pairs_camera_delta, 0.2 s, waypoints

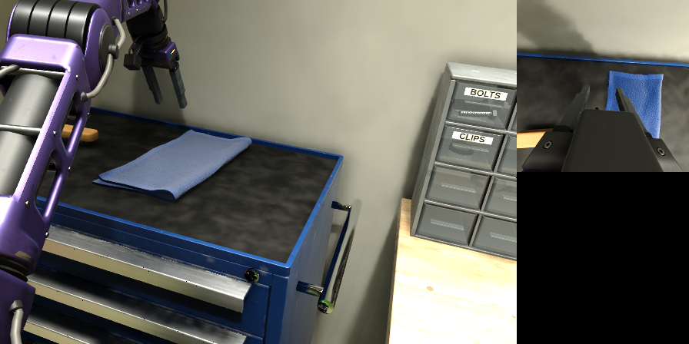R -194 -159 945, 10 66 74, 93 21 -30, 50. Camera 1304, 8 -91 -40

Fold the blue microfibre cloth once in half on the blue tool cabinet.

position x=-11 y=-4 z=-50 rotation rx=-6.9 ry=-1.5 rz=+2.0 grip=+12
